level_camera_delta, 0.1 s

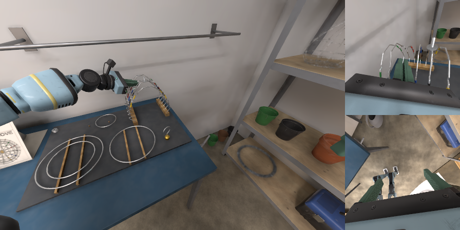R 384 191 119, 0 100 -1, 99 0 -14, 110. L -196 263 575, 65 35 68, 57 37 -74, 2. Base. Head 7 40. Camera 466, 0 64 77, 100 0 0

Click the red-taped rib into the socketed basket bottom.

L500498500500500500498
